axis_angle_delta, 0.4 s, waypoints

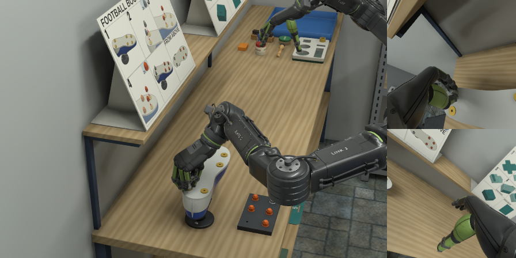R 469 -213 361, 0 0 -100, 100 0 0, 96, tips 15 -12 123, 21 106 124, 4 106 125, -13 107 122, -28 104 102. L 561 305 141, 0 1 -100, -76 -65 0, 8, tips 16 -34 124, 24 -55 125, 7 -58 125, -10 -40 63, -21 -39 56. Base. Camera 21 1531 1074, 34 -80 -49, -92 -39 0

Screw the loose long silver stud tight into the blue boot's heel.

right position: 0.0 0.1 0.0
left position: 0.0 0.0 0.0; rotation: -0.01 0.01 -1.00 34.5; gripper: 0.0; thumb: -0.1 -1.6 -0.5; index: -0.2 0.7 -0.3; middle: -0.1 0.9 -0.4; ring: 0.0 0.0 -0.4; little: 0.0 -0.1 -0.3
base: 0.0 0.0 0.0
